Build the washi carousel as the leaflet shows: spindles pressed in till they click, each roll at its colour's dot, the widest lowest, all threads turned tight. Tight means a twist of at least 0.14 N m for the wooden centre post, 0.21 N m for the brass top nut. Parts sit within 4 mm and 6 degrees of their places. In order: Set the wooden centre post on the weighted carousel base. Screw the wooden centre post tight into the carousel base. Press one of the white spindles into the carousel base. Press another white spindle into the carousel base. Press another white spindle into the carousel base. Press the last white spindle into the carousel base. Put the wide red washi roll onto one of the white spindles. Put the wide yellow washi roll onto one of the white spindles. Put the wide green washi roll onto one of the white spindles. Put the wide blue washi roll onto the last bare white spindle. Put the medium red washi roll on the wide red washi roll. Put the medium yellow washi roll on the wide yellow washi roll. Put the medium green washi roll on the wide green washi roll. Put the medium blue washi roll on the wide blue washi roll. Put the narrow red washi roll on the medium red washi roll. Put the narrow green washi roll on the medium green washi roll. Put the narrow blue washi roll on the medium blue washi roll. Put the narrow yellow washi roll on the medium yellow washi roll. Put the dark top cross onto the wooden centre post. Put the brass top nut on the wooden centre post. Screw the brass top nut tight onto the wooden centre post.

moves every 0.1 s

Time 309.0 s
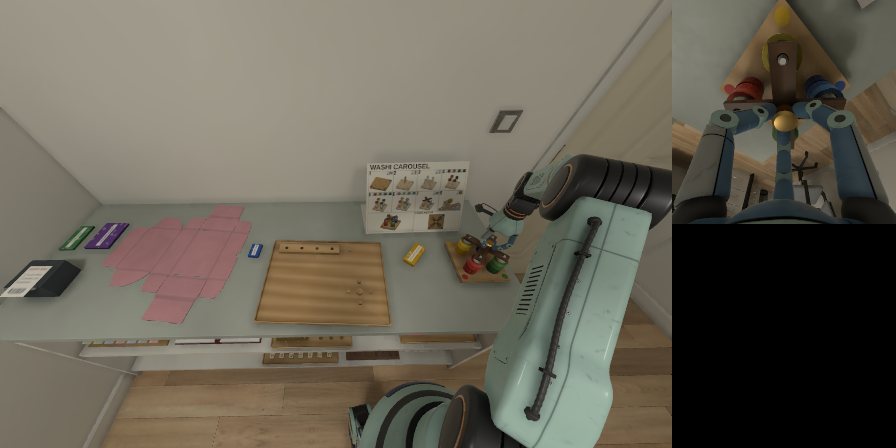C548 R636661369501600500597499524023t500482646i517510647m483510646e593554308 E492548

R500499500500512500500
R500499500500514500500m533481475
R500499500501514500500
R500499501501514500500i464483474
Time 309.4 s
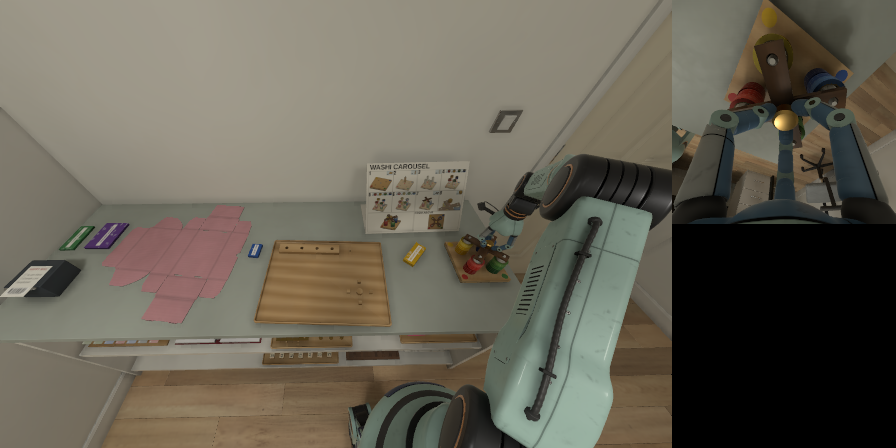C548 R636661369500600501600499507022t500482646i519507646m485512646e593554308 E492548

R500499501500514500500i463485474m529478476
R500499501500514500500
R500499501500514500500i461488474m527476476
R500499501500514500500
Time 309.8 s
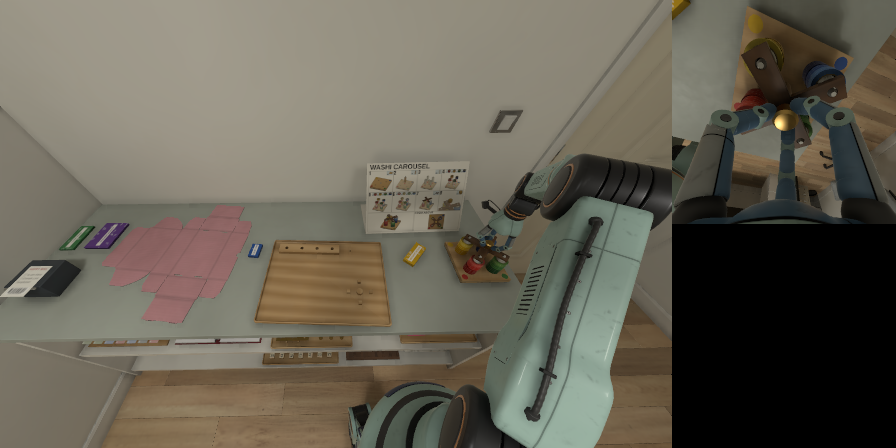C547 R636661369500600501599500484023t500482646i520505646m487514646e593554308 E492548

R500499501500512500500i460489474m526474476
R500499501500509500500
R500499501500506500500i460491474m526472476
R500499501500505500500
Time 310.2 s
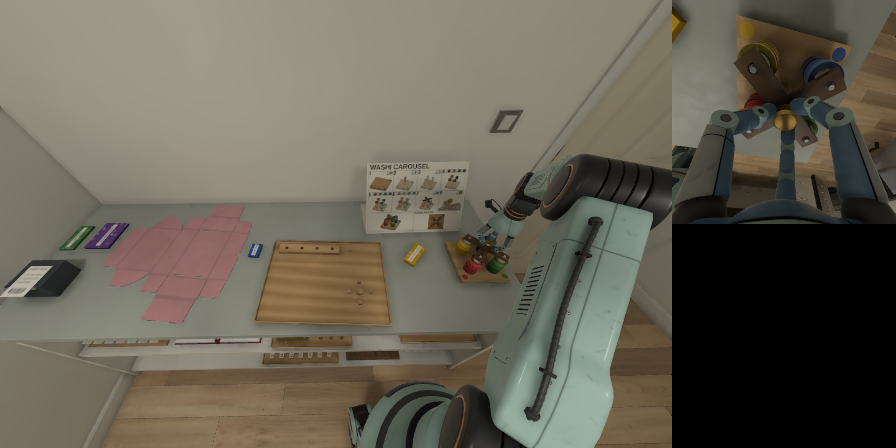C548 R636661369500600501596500471023t500482646i520505646m487514646e593554308 E492548

R500499501500506500500
R500499501500506500500t501526484i459492473m525471475
R500499500500505500500
R500499500500505500500
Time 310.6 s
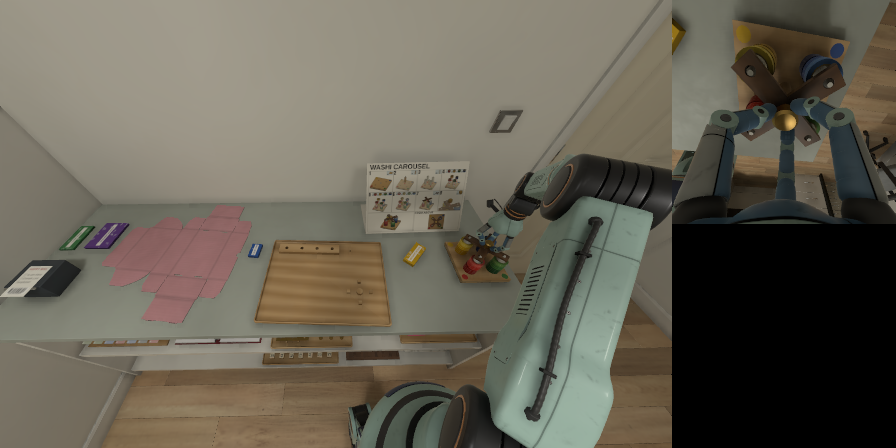C548 R636661369500600501593500465022t500482646i520506646m486513646e593554308 E492548

R500499500500506500500t501526485i459493473m525470475
R500500500500499500500
Rt501526485i458494473m524469475
hold
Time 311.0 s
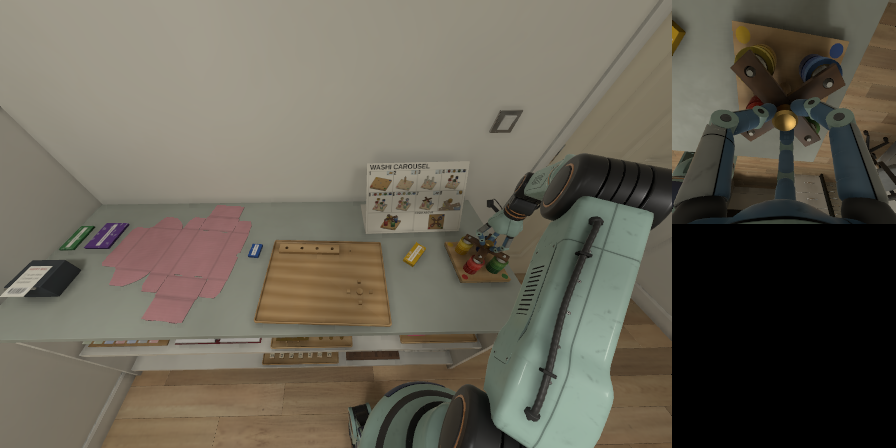C548 R636661369500600501594500465022t500482646i519506646m486512646e593554307 E492548

hold
Rt501526485i458494473m525469474
Rt501519490i468491481m523478482
Rt500506498i490498497m506493497
R500499500t500499500i501501500m499500500
R500498500t500497500i502502500m497501500
R500498500t500495500i504504500m495502500
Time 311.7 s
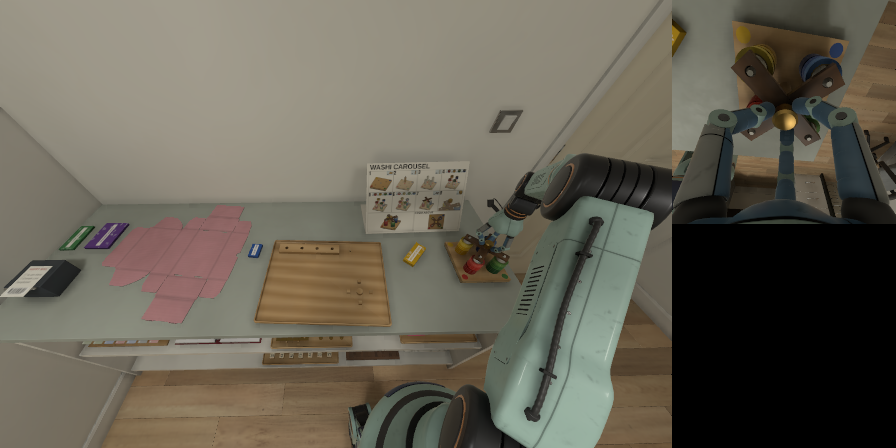C548 R636660369500600501593500464028t500479646i522508647m483514647e593554307 E492548

R500494500t500481499i514512499m482507499
R500488500t500478500i517514499m479509499
R500476500t500484500i513511500m484506500
R500466499i506505500
